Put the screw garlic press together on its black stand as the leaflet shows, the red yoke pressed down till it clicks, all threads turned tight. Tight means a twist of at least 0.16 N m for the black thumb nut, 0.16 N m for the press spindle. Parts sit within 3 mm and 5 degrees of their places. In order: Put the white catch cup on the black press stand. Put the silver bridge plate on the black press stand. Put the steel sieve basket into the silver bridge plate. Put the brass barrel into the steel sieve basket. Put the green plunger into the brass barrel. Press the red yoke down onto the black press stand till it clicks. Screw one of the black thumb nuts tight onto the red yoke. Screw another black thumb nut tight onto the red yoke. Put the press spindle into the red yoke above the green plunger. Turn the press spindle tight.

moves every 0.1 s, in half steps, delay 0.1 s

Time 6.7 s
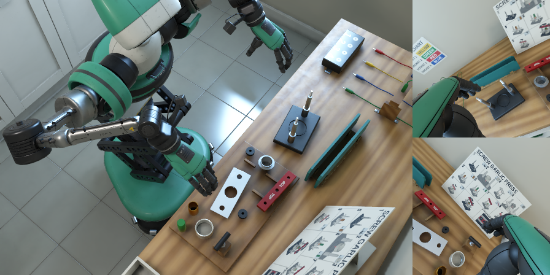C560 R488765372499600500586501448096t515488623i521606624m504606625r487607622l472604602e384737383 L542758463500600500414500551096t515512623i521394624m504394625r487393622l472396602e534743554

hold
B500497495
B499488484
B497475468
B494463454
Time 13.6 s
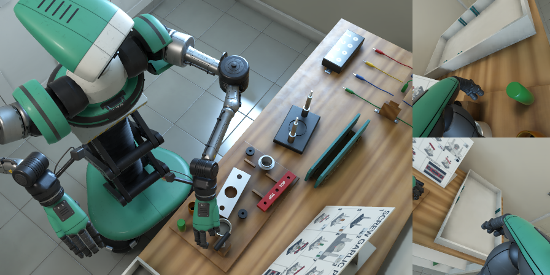C560 R420765335499600500565501424096t515488623i521606624m504606625r487607622l472604602e325737378 L495822354515599498513500599079t515500624i523407626m506406625r490460566l479461560e517770460

L507438501500474500500
L510450502500464500500e493462494
L512462501500460500500
L513472500502458499500
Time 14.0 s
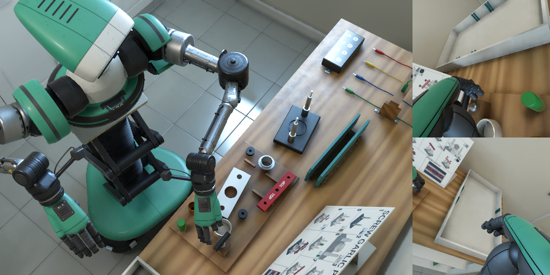C560 R420765335499600500565501424096t515488623i521606624m504606625r487607622l472604602e325737378 L497811354515599501494500600079t515500624i523407626m506406625r490460566l479461560e516763458

L511480499502458499500
L511484499500460500500
L512486501500460500500
L513488500502458499500
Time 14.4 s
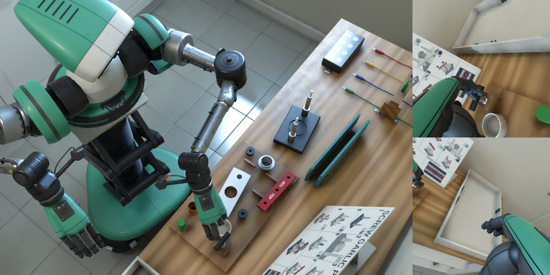C560 R420765335499600500565501424096t515488623i521606624m504606625r487607622l472604602e325737378 L499808354514599505466500594079t515500624i523407626m506406625r490460566l479461560e513761455

L512488501502458499500
L511490499501460497500
L512492501499460498500
L512494501500460500500e477486475
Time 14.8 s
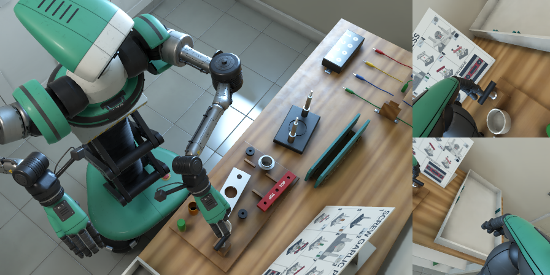C560 R420765335499600500565501424096t515488623i521606624m504606625r487607622l472604602e325737378 L502805355512599509440500580079t515500624i523407626m506406625r490460566l479461560e510759450

L512496501500460500500
L511496499502460499500
L513498500502458499500
L512502501502458499500
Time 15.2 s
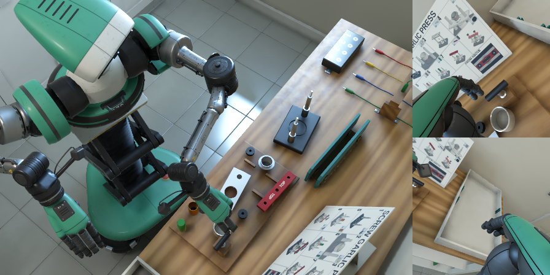C560 R420765335499600500565501424096t515488623i521606624m504606625r487607622l472604602e325737378 L504805355509599512420500560079t515500624i523407626m506406625r490460566l479461560e505757445

L512506501500460500500
L512510501500460500500
L513514500500460500500
L513522500502460499500
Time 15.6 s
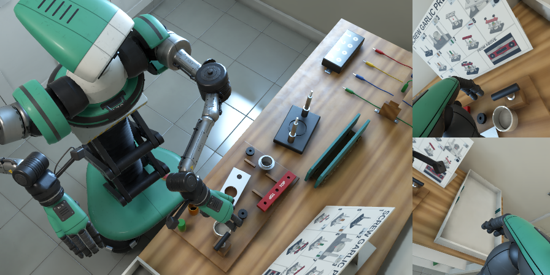C560 R420765335499600500565501424096t515488623i521606624m504606625r487607622l472604602e325737378 L506806355505599514406500535079t515500624i523407626m506406625r490460566l479461560e499759440

L512540501502460499500
L512558501502460499500
L509568500500472500500
L504568500500484500500
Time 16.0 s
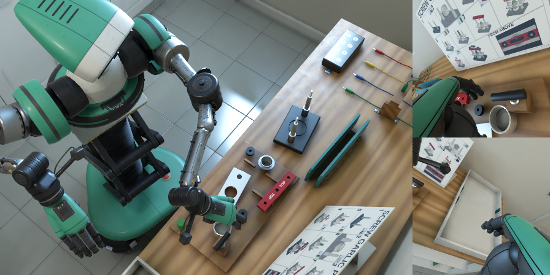C560 R420765335499600500565501424096t515488623i521606624m504606625r487607622l472604602e325737378 L509815355501599516400499508079t515500624i523407626m506406625r490460566l479461560e493766435

L503546501
L501520502499498498500
L500500500
hold
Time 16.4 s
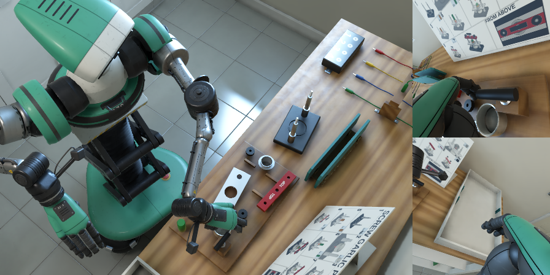C560 R420765335499600500565501424096t515488623i521606624m504606625r487607622l472604602e325737378 L509823355500599515400500504079t515500624i523407626m506406625r490460566l479461560e493769434

hold
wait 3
L498498501
hold
L500498500
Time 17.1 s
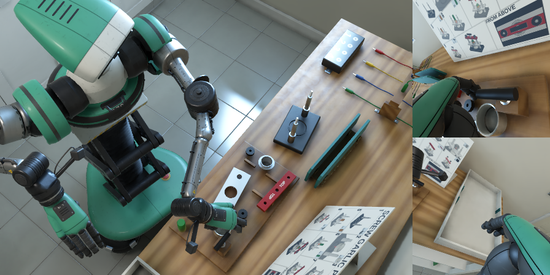C560 R420765335499600500565501424096t515488623i521606624m504606625r487607622l472604602e325737378 L509823355501599515400500504079t515500624i523407626m506406625r490460566l479461560e492769434

hold
hold
L501512506t500495500i500503500m500505500
L502524513
L502526513t500495500m500505500
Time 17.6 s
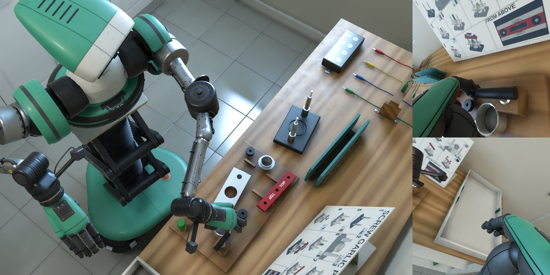C560 R420765335499600500565501424096t515488623i521606624m504606625r487607622l472604602e325737378 L509825356501599515400500504072t515497624i523409626m506410625r490460566l479461560e494770435

L501518506t500495500i500503500m500505500
L498510501m500505500
Lt500496500i500503500m500505500
Lt500496500i500503500m500505500
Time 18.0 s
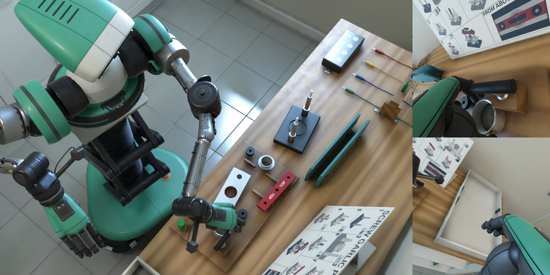C560 R420765335499600500565501424096t515488623i521606624m504606625r487607622l472604602e325737378 L509827357501599515400500504063t515492624i523412626m506416625r490460566l479461560e495771435

Lt500496500i500503500m501505500
Lt500496500i500503500m501505500
Lt500496500i500503500m500505500
Lt500496500i501503500m500505500
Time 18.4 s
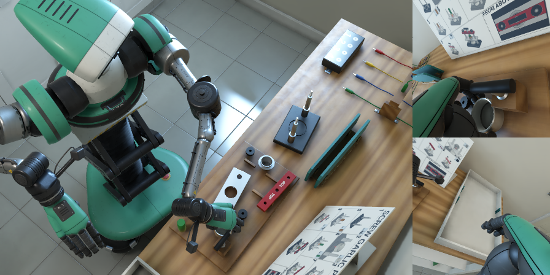C560 R420765335499600500565501424096t515488623i521606624m504606625r487607622l472604602e325737378 L509827357501599515400500504054t515488624i523416626m507421625r490460566l479461560e494771435

Lt500501500i501504500m500501500
Li500504500
L500496500i500504500
L501482502i500505500
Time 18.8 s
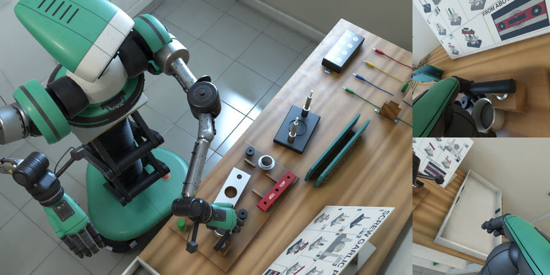C560 R420765335499600500565501424096t515488623i521606624m504606625r487607622l472604602e325737378 L509827357501599515400500504053t515489624i524420626m507422626r490460566l479461560e494771435

L504466509i500506500
L519450531500502500500i500503500
L538444553500504500500t500492499i499502499m500504499r500500499
L555442573500506500500t501484499i499504499m500507499r500500497l501500497
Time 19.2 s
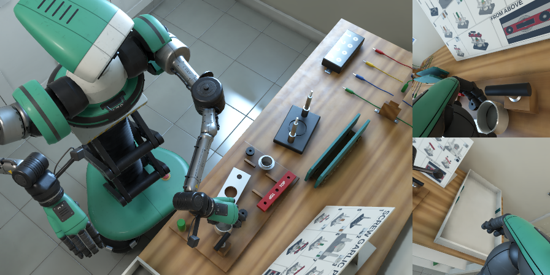C560 R420765335499600500565501424096t515488623i521606624m504606625r487607622l472604602e325737378 L513819362501599515400500506051t515489624i524423626m507423625r490460566l479461560e501767441

L563448585501506502500t501480498i499508499m499508498
L567452590503508501500t501483498i499509499r500500497
L567452590502508499500t501482497i499512498m500510497r500500497l501500497e562478592
L566452588502508499500m500510498e552476595
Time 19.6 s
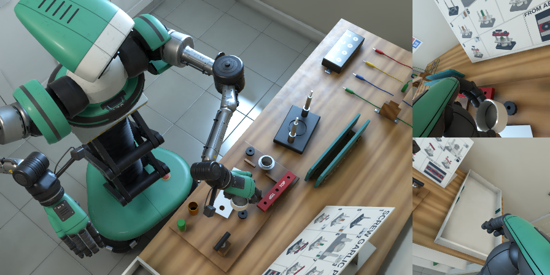C560 R420765335499600500565501424096t515488623i521606624m504606625r487607622l472604602e325737378 L525809379502599515401500511048t515486624i524422626m506424625r490460562l479461556e516762458

L565452589500506500500r500500497e544480597
L565452589501506502500m500508498r500500497l500500498e536484598
L565452591501508502500e529486597
L565452589503508501500e521490596
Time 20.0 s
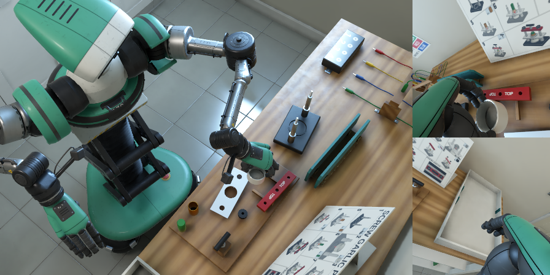C560 R420765335499600500565501424096t515488623i521606624m504606625r487607622l472604602e325737378 L538800397502599515401500516047t515487624i524423625m506425625r490460559l479461553e524759478

L565452589502508499500r500499498l500499499e514492591
L566452588500506500500e509496593
L566452588500506500500e505498589
L565454589500508500500r499499499l500499499e498500583
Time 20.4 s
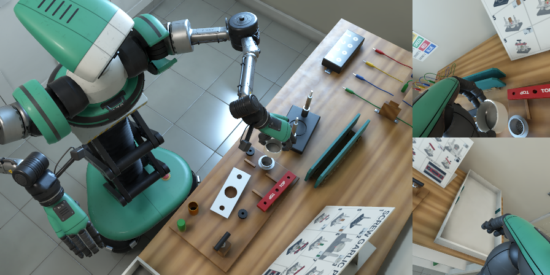C560 R420765335499600500565501424096t515488623i521606624m504606625r487607622l472604602e325737378 L552790415503599515402500521047t515487624i524423625m506425625r491459557l479460552e526758497

L565454589502508499500
L567460590500508500500
L567470590500506500500t500482498r500498499l500499499
L568494592500506500500
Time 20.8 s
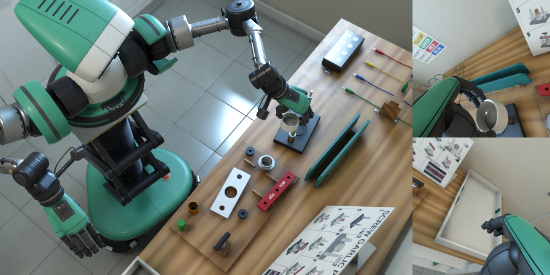C560 R420765335499600500565501424096t515488623i521606624m504606625r487607622l472604602e325737378 L565783432504599515403500526048t515487624i524423625m506425625r490458556l478459551e525760512

L565518589500508500500
L552556573
L538582553500504500500
L522590527
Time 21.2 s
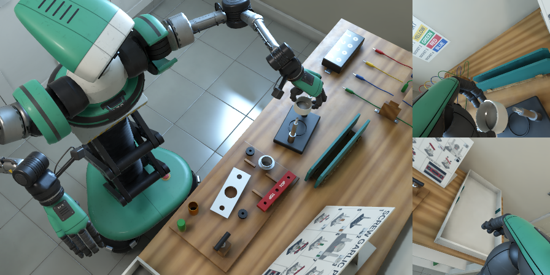C560 R420765335499600500565501424096t515488623i521606624m504606625r487607622l472604602e325737378 L576792447504599515405499530048t514487624i524424625m506425625r490457556l478458551e521766525

L510574511
L501542502
L498516501
L498500501499500498500
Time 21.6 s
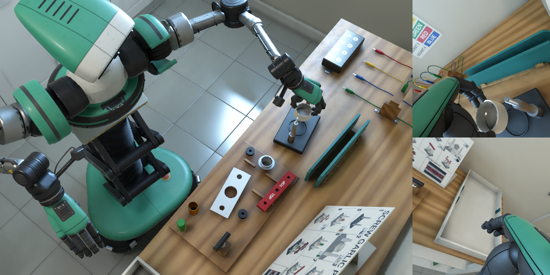C560 R420765335499600500565501424096t515488623i521606624m504606625r487607622l472604602e325737378 L577802449504599515405499530048t514487624i524424625m506425625r490457556l478458551e520768528

Lt502481497i499510499m500508498
hold
L501510502
L504532503
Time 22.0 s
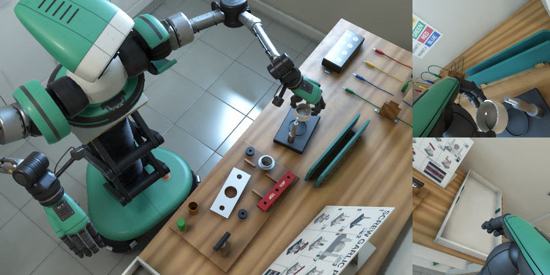C560 R420765335499600500565501424096t515488623i521606624m504606625r487607622l472604602e325737378 L577803449505599515405500530047t515487624i524423626m506425625r490457556l478458551e520769528

L504554503
L501568502
L500572500
L500568500
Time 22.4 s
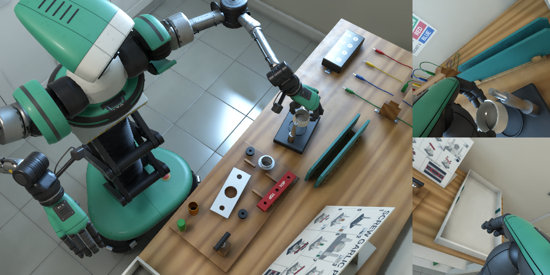C560 R420765335499600500565501424096t515488623i521606624m504606625r487607622l472604602e325737378 L578815449505599515405500531047t515487624i524423626m506425625r490457556l478458551e520771529

L500550500e500500504
L498524501
hold
hold
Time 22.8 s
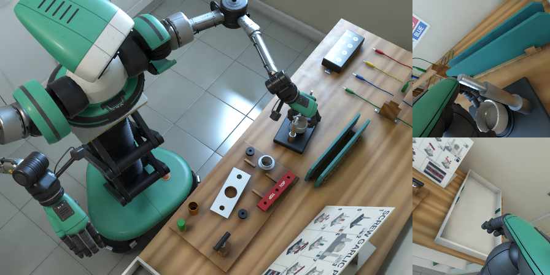C560 R420765335499600500565501424096t515488623i521606624m504606625r487607622l472604602e325737378 L577822449505599515405500531048t515487624i524424626m506425625r490457556l478458551e520771529

hold
hold
L501502502
L498504501
L498508501
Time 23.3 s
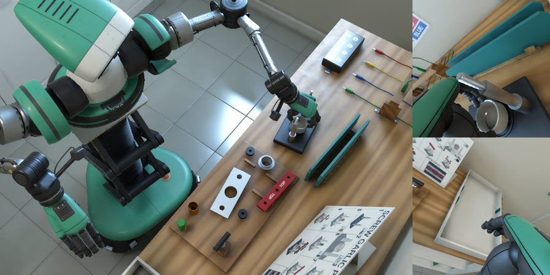C560 R420765335499600500565501424096t515488623i521606624m504606625r487607622l472604602e325737378 L577822449505599515405500531048t515487624i524424626m506425625r490457556l478458551e519771530

L501512502
L501514502
L501498502
hold
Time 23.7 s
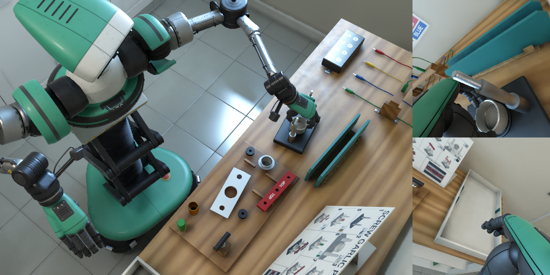C560 R420765335500600500565501424096t515488623i521606624m504606625r487607622l472604602e325737378 L577823449505599515405500531048t516487624i524424626m506426625r490457556l478458551e520771530

hold
hold
L500500500
hold
hold
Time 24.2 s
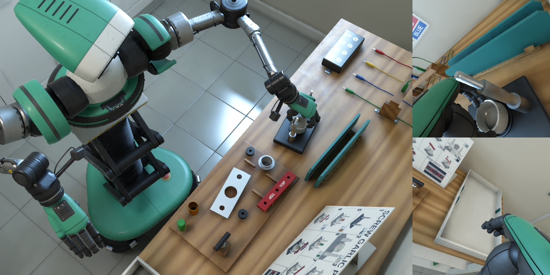C560 R420765335499600500565501424096t515488623i521606624m504606625r487607622l472604602e325737378 L577822449505599515405500531048t516487624i524424626m506426625r490457556l478458551e520771529

L501496502
L501494502
L500494500
Lt499481497
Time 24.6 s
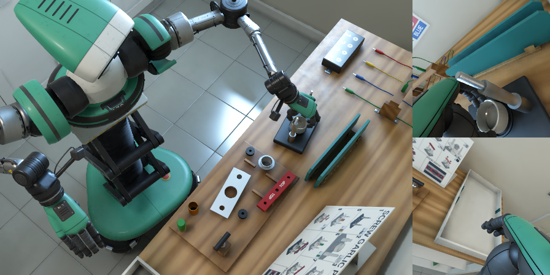C560 R420765335499600500565501424096t515488623i521606624m504606625r487607622l472604602e325737378 L577822450505599515405500531048t516487624i524424626m506426625r490457556l478458551e519771530

hold
L500498500
hold
L500500500
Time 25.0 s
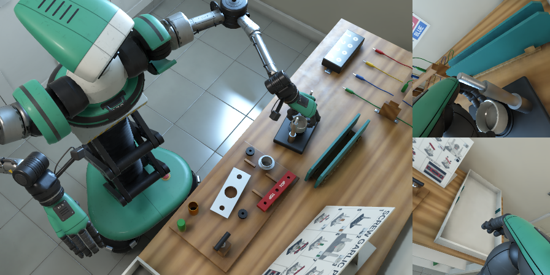C560 R420765335499600500565501424096t515488623i521606624m504606625r487607622l472604602e325737378 L577822449505599515405500531047t514487624i524424626m506425625r490457556l478458551e520771530

L499502498t502481497
L499506498
L500508500
L500510500
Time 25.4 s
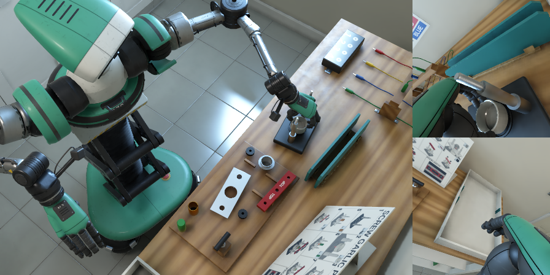C560 R420765335499600500565501424096t515488623i521606624m504606625r487607622l472604602e325737378 L577822449505599515405500531048t514487624i524424626m506425625r490457556l478458551e520771529

L501512502
L501498502
hold
hold
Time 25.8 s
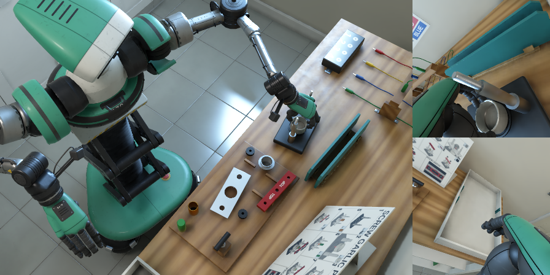C560 R420765335499600500565501424096t515488623i521606624m504606625r487607622l472604602e325737378 L577822449505599515405500531048t514487624i524424626m506426625r490457556l478458551e520771529

L500500500
hold
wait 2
L500502500
hold
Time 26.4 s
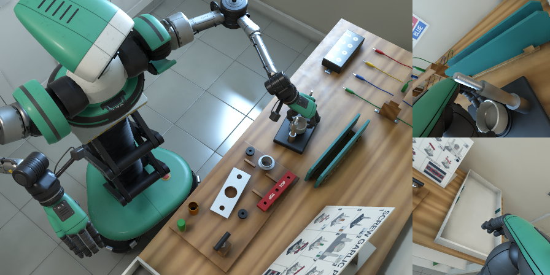C560 R420765335499600500565501424096t515488623i521606624m504606625r487607622l472604602e325737378 L577822449505599515405500531048t514487624i524424626m506426625r490457556l478458551e520771529

Lt502481497
hold
L501502502
L500500500
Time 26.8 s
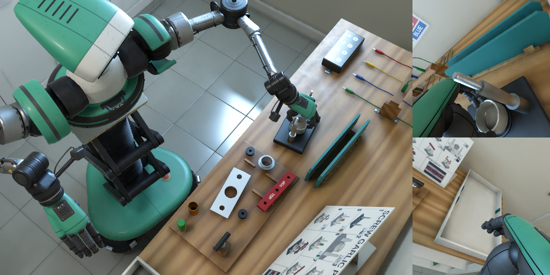C560 R420765335499600500565501424096t515488623i521606624m504606625r487607622l472604602e325737378 L577822449505599515405500531048t515487624i524424626m506426625r490457556l478458551e520771529

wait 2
L500496500
L498496501
hold
L501496502
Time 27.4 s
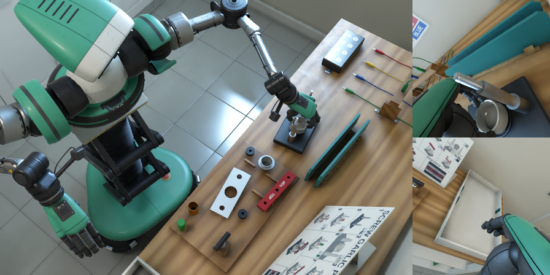C560 R420765335499600500565501424096t515488623i521606624m504606625r487607622l472604602e325737378 L577822449505599515405500531048t515487624i524424626m506426625r490457556l478458551e520771529

L502496504
L502498504
L500502500
L500504500
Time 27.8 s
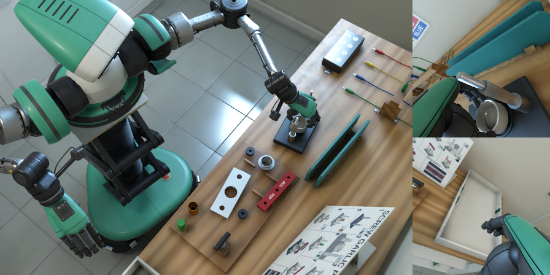C560 R420765335499600500565501424096t515488623i521606624m504606625r487607622l472604602e325737378 L577822450505599515405500531048t515487624i524424626m506426625r490457556l478458551e519771530

L500504500
L501504502
L501504502
hold
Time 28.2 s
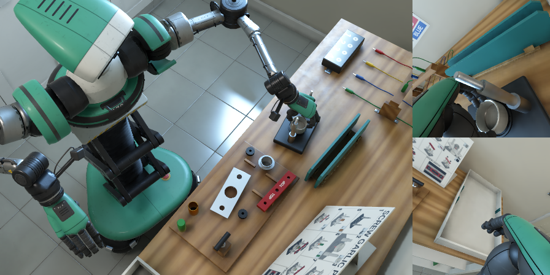C560 R420765335499600500565501424096t515488623i521606624m504606625r487607622l472604602e325737378 L577822449505599515405500531048t516487624i524424626m506426625r490457556l478458551e520771530

L501502502
L503500501
hold
hold
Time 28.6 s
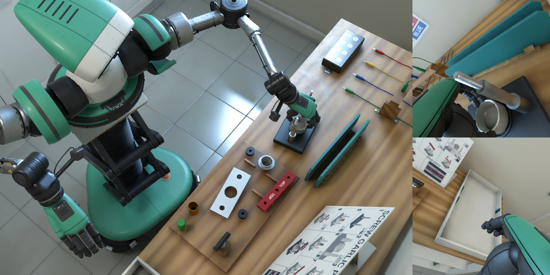C560 R420765335499600500565501424096t515488623i521606624m504606625r487607622l472604602e325737378 L577822449505599515405500531048t516487624i524424626m506426625r490457556l478458551e520771529

L502502499
L500504500
hold
L502502499
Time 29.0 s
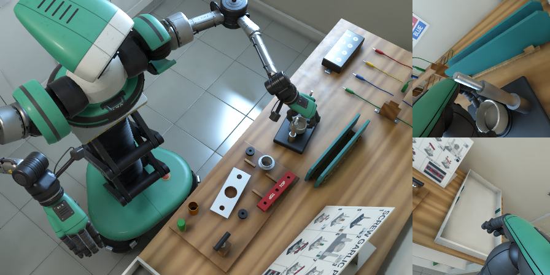C560 R420765335499600500565501424096t515488623i521606624m504606625r487607622l472604602e325737378 L577823449505599515405500531048t516487624i524424626m506426625r490457556l478458551e520771529

L504500498
L502500499
L500502500
hold
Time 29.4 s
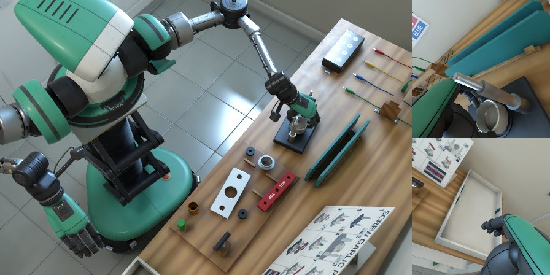C560 R420765335499600500565501424096t515488623i521606624m504606625r487607622l472604602e325737378 L577823449505599515405500531048t516488624i524424626m506426625r490457556l478458551e520771529

L500504500
hold
L501502497
L499500498
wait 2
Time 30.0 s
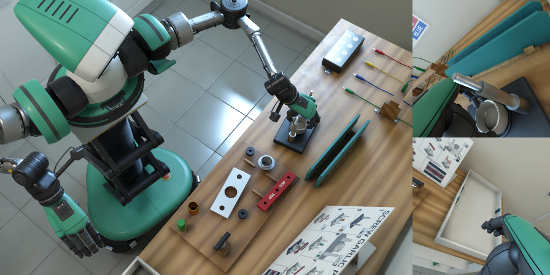C560 R420765335499600500565501424096t515488623i521606624m504606625r487607622l472604602e325737378 L577823449505599515405500530048t515488624i524424626m506426625r490457556l478458551e520771529

L500502500
L500504500
L499504498
L497502499
L498500501
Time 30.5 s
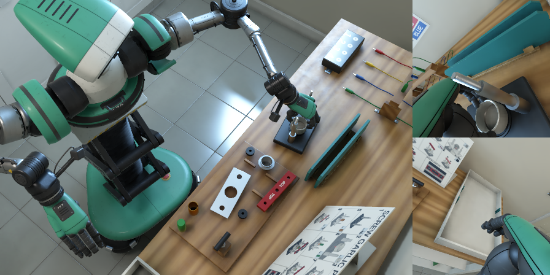C560 R420765335499600500565501424096t515488623i521606624m504606625r487607622l472604602e325737378 L577823449505599515405500530048t515488624i524424626m506426625r490457556l478458551e520771529

Lt500480497
L500502500
L500504500
hold
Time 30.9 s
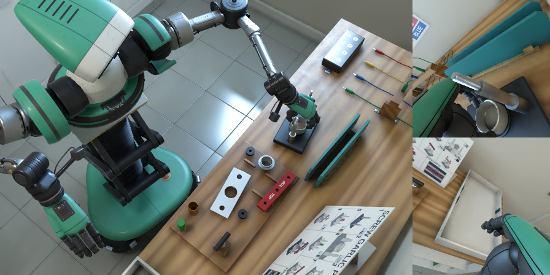C560 R420765335499600500565501424096t515488623i521606624m504606625r487607622l472604602e325737378 L577823449505599515405500531047t515487624i524424626m506426625r490457556l478458551e520771529

hold
L499500503
hold
L499502503
L500504500
